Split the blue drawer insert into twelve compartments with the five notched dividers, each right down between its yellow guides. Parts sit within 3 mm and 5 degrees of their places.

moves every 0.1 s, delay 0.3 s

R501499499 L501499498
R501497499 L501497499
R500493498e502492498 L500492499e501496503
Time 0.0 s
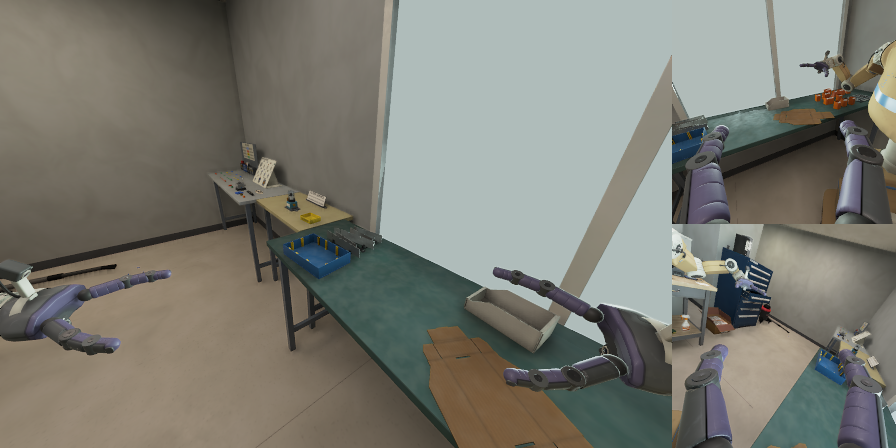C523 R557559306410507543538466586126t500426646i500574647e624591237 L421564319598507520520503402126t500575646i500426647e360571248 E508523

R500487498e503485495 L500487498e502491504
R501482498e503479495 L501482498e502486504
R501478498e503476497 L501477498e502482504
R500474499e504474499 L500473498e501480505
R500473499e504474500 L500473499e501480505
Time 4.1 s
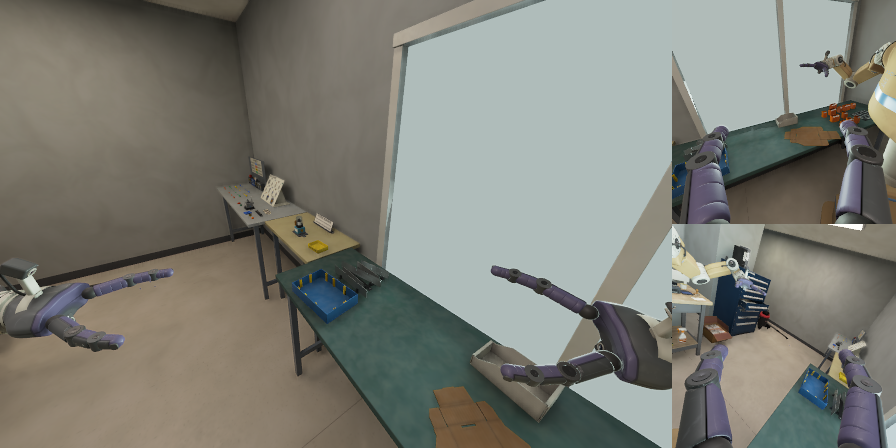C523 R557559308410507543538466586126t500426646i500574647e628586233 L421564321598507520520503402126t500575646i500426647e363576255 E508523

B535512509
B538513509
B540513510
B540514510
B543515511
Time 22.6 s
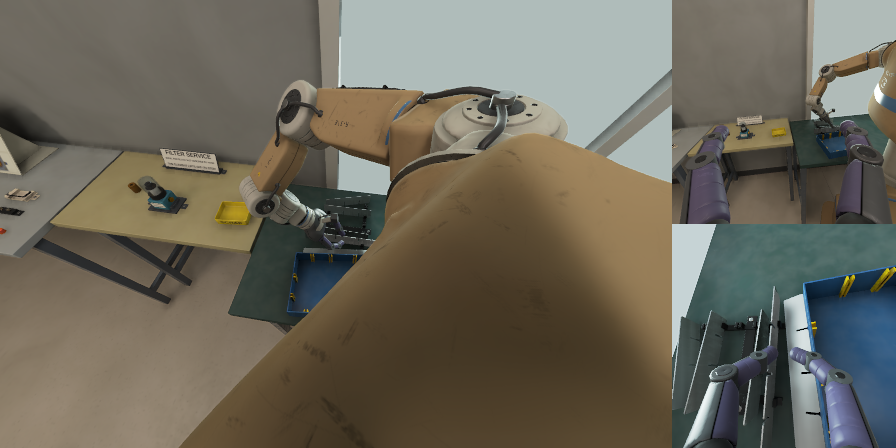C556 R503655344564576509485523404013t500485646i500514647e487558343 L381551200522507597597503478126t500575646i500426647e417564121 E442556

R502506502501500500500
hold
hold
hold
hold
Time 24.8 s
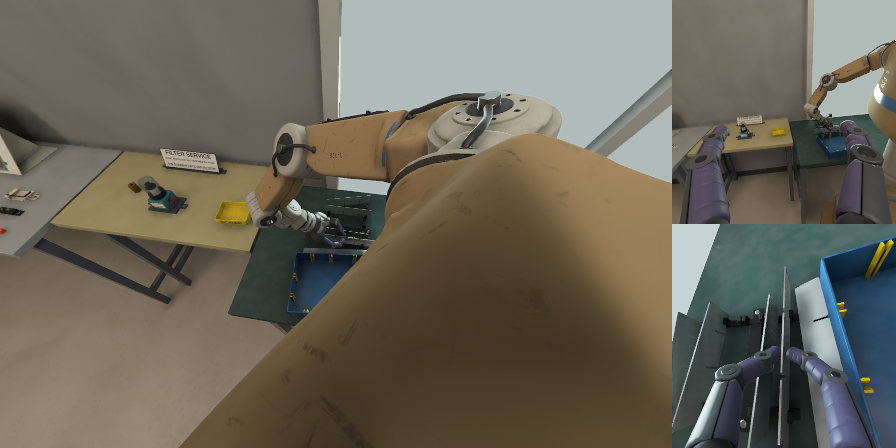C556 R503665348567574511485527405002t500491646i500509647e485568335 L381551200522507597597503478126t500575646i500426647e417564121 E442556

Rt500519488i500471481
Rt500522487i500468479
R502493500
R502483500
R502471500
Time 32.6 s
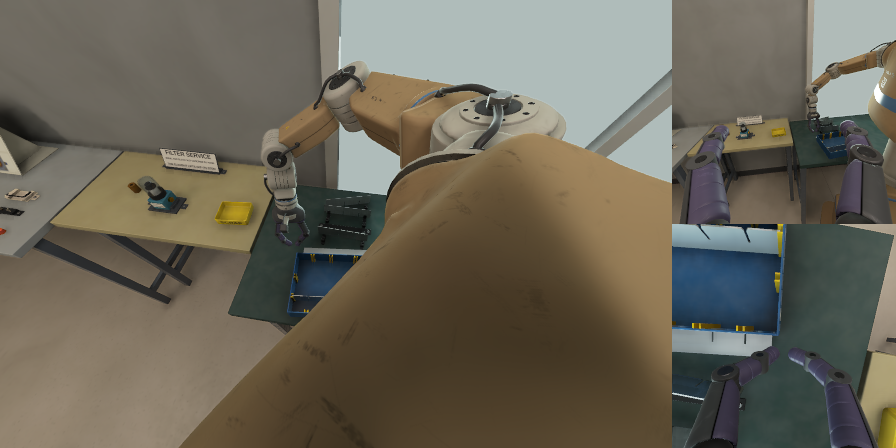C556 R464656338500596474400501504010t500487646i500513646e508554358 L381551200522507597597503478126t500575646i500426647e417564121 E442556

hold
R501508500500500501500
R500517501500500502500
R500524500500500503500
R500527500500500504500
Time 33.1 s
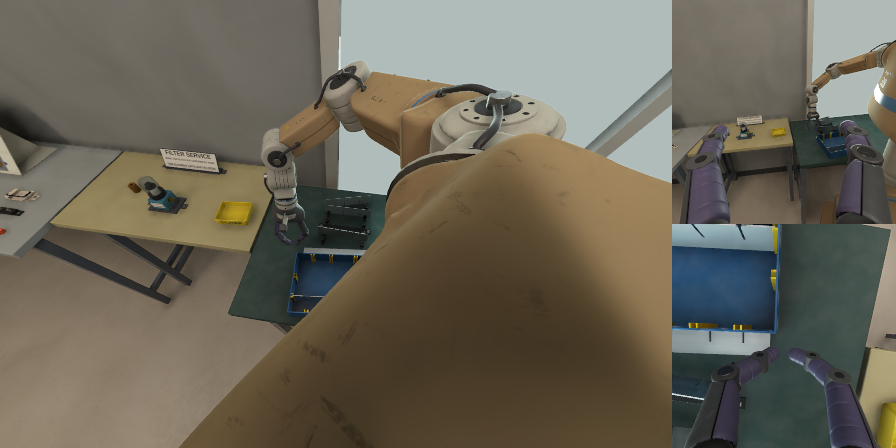C556 R464657339499597474400500504010t500487646i500513646e508555358 L381551200522507597597503478126t500575646i500426647e417564121 E442556

R501525500501501504500
R500521500501501503500
R500514501500500502500
R501508501
R504504499500500501500
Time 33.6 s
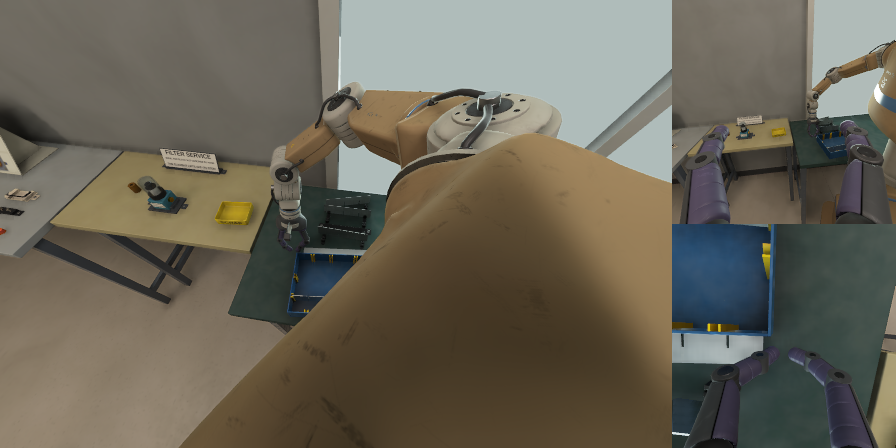C556 R463670339494596474400495505010t500487646i500513646e507564354 L381551200522507597597503478126t500575646i500426647e417564121 E442556

R506502499t500499501
R510501499
R513501499t500496502
R519501499t500494503
R524501499t500492503
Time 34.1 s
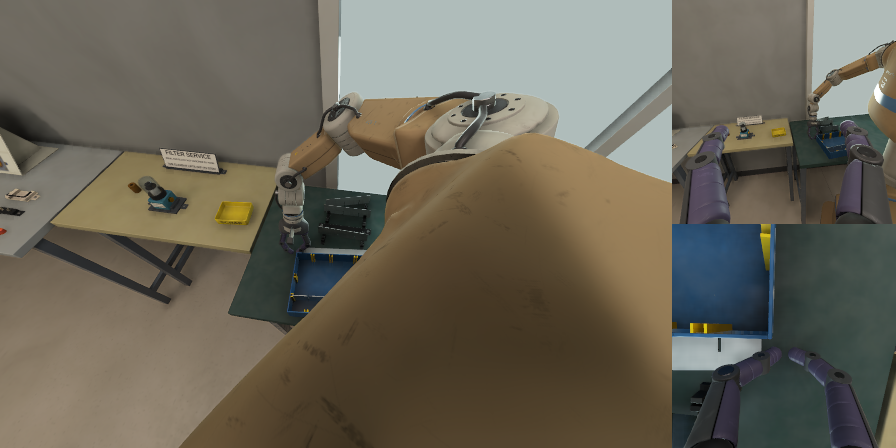C556 R464673339492596474400493505006t500490644i500513646e509566354 L381551200522507597597503478126t500575646i500426647e417564121 E442556

R530501499t500491504
R536501499e523495508
R538501498t500490504
R538501498t500489504
R539502498t500489504
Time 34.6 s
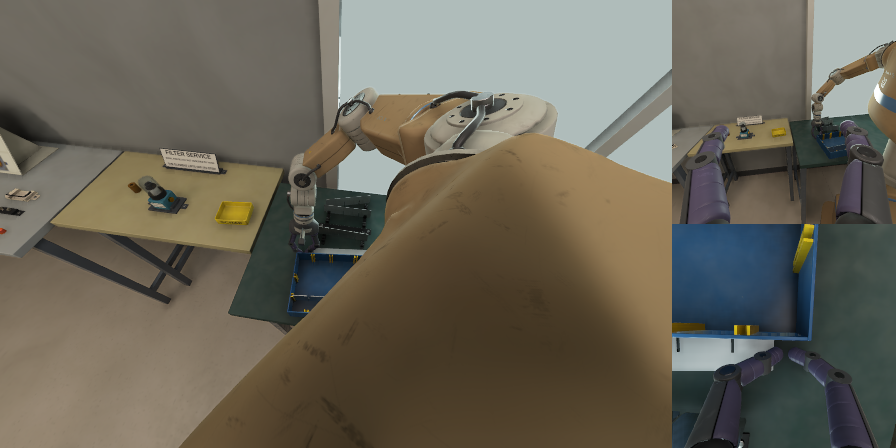C556 R475673338492596475400493505006t500491644i500513646e519564358 L381551200522507597597503478126t500575646i500426647e417564121 E442556

R538502498t500489504
R538502498t500488504
R538502499
R534502499
R527502499t500488503
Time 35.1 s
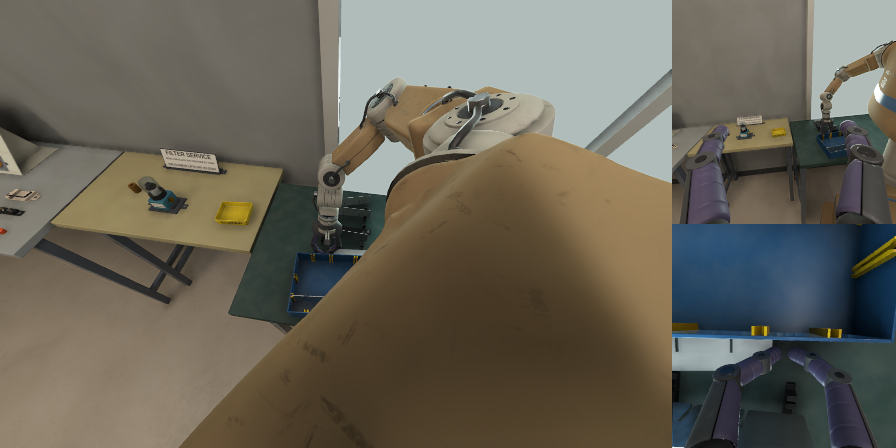C556 R493673337492596475400493505008t500488645i500513646e534561361 L381552200522507597597503478126t500575646i500426647e417564121 E442556

R521503498
R514503499
R509502499t500489504
hold
hold
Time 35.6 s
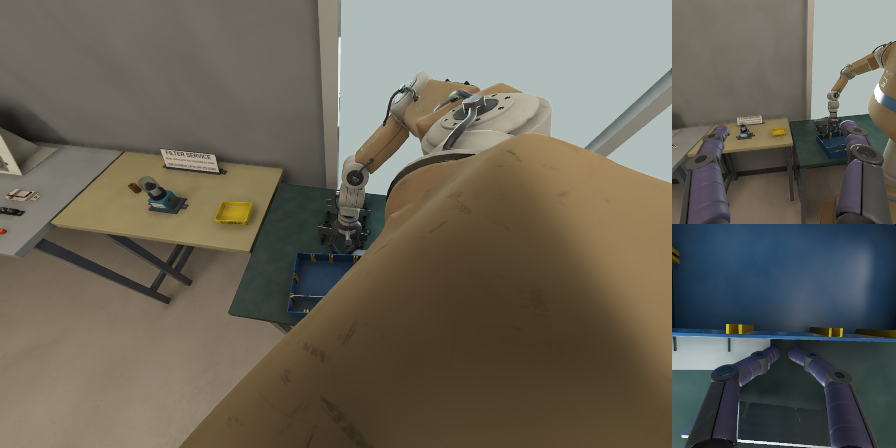C556 R505673337492596474400493505010t500487645i500513646e542560361 L381552200522507597597503478126t500575646i500426647e417564121 E442556

R504492500
R504480500
R500467501t500501500
R501461501500502500500t500508497e516477503
R506470500501508499500t500509497e518480501
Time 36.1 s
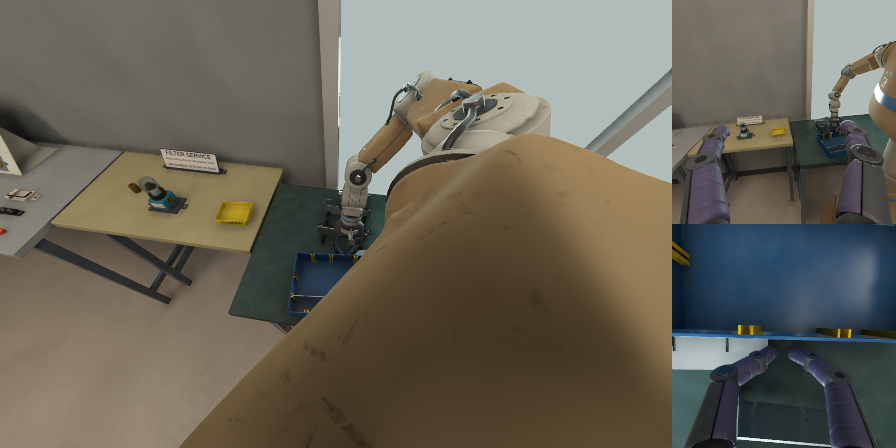C556 R507671337492596474400493505019t500477649i500513646e545557361 L381552200522507597597503478126t500575646i500426647e417564121 E442556

R512482499502514499500t500506498
R516491498502517499500
R517495498503519499500
R516497498503518498500
R516497498502518498500
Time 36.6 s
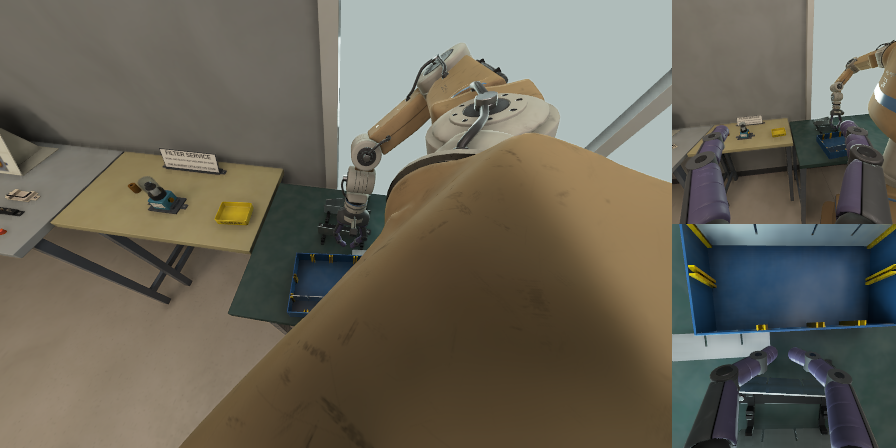C556 R510657337489597478402494519011t500485646i500513646e555548361 L381552200522507597597503478126t500575646i500426647e417564121 E442556

R516498499502518498500
R515498498502518498500
R516497498502518498500
R516497498502517498500
R516497498502518498500
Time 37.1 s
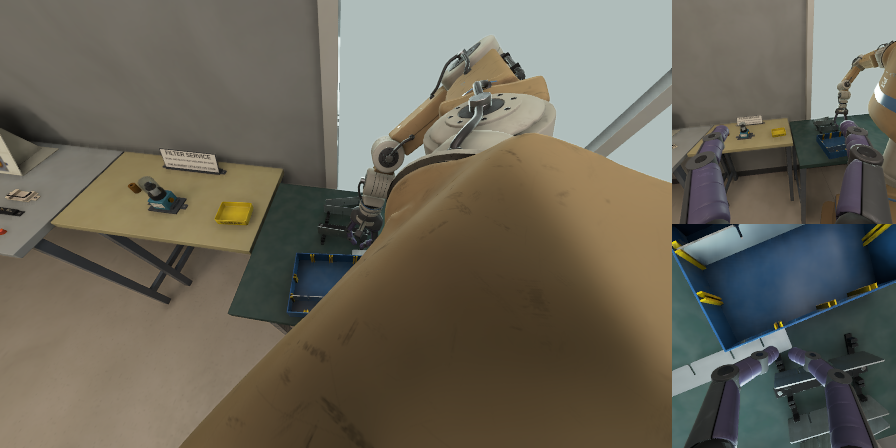C556 R518656337487598487415496552011t500486646i500513646e563545358 L381552200522507597597503478126t500575646i500426647e417564121 E442556

R516497499501518497500
R516498499501518497500
R516498498501518497500
R516497498501518497500
R515497499501518497500
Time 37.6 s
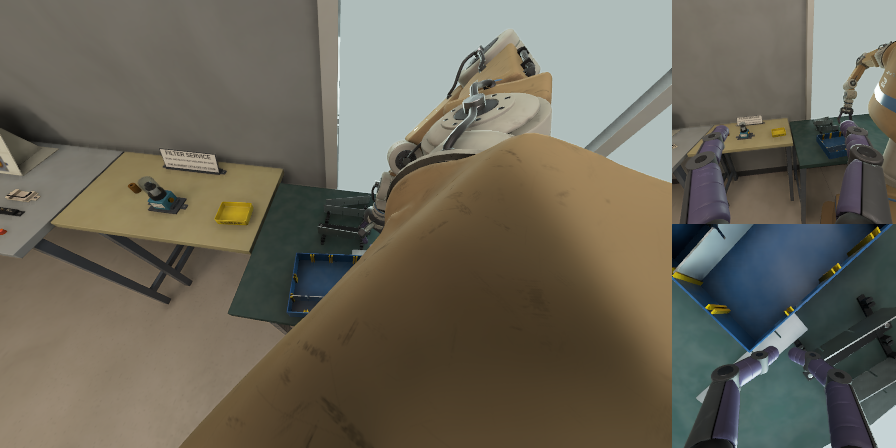C556 R527655336489599495439497579011t500486646i500513646e568543356 L380552201522507597597503478126t500575646i500426647e416564121 E442556

R515497499501517497500
R516497498501518497500
R516498498500518497500
R516498499500517497500
R515498499500516497500
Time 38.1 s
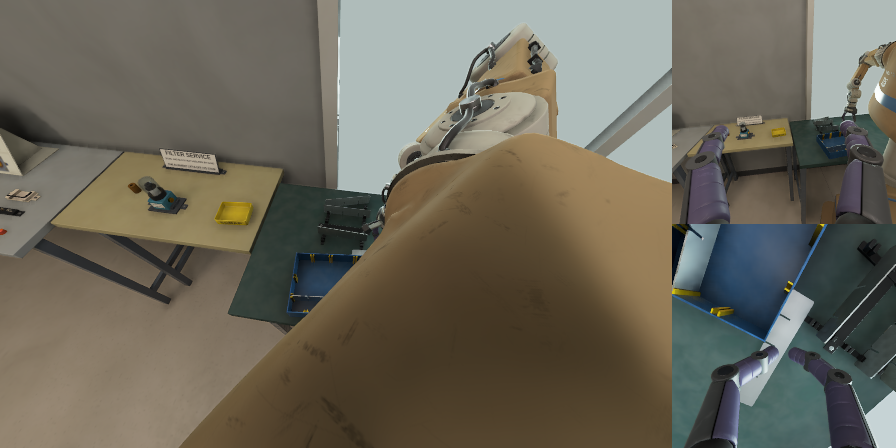C556 R534653336493600499466498594011t500486646i500513646e572540354 L380552201522507597597503478126t500575646i500426647e416564121 E442556

R513498498500515498500
R511498499499512498500
R508498499499509499500
R506498499500506499500
R505499499500504499500
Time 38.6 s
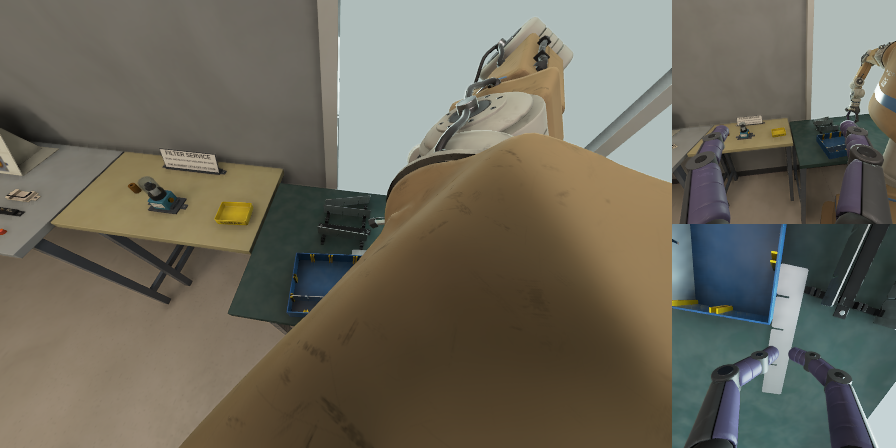C556 R542653335499600500496499600011t500486646i500513646e574538353 L380552201522507597597503478126t500575646i500426647e416564121 E442556

hold
hold
hold
hold
hold
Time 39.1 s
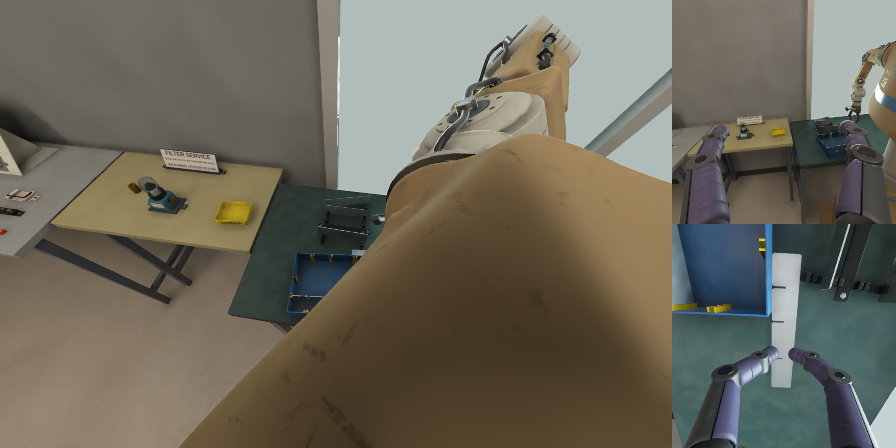C556 R544653335500600500505500600011t500486646i500513646e575538352 L380552201522507597597503478126t500575646i500426647e416564121 E442556

R500499499
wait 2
R501499499
hold
Ri500501501
Rt500492503i500509503
Rt500475506i500528506
Rt500455504i500548503
Rt500451497i500551497
Ri500537494
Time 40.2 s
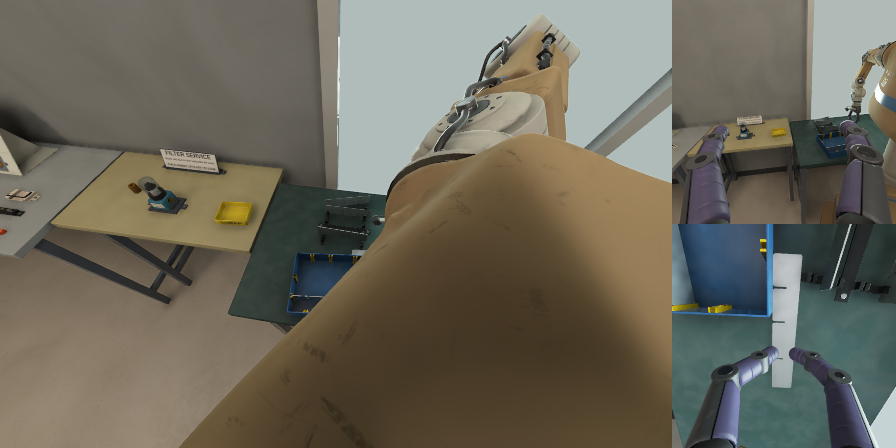C556 R544653335500600500505500600019t500482648i500517648e575538353 L380552201522507597597503478126t500575646i500426647e416564121 E442556

Rt500481495
Rt500491497
hold
Rt500505500i500495500
R501503500t500513500i500488500
